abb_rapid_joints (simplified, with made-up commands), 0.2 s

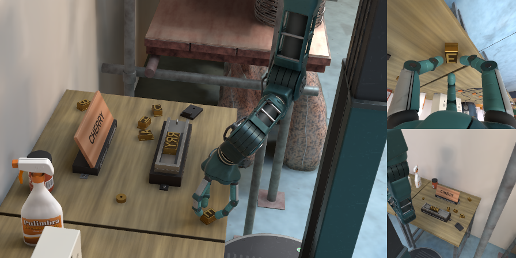R joints -70 -1 94 -31 -108 -39, 250 261 788, 20 23 -95, -34 93 16, 40, tips 0 -28 153, 25 14 153, -25 14 152. Torso joints 749. Camera 227 1406 1791, 5 -83 -56, -99 -11 6
MoveAbsJ [-69.9,-1.2,94.1,-31.2,-107.7,-39.4], v10, fine, tool0;
g_MoveTo 40.0;
Set_thumb [0.0,-28.0,152.6];
Set_index [24.6,14.2,152.8];
Set_middle [-24.7,14.3,152.0];
Set_torso [748.6];

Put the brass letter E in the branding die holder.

MoveAbsJ [-70.2,-1.1,91.2,-31.0,-105.5,-37.3], v80, fine, tool0;
g_MoveTo 40.4;
Set_thumb [0.0,-28.2,152.6];
Set_index [24.6,14.6,152.8];
Set_middle [-24.6,14.0,152.3];
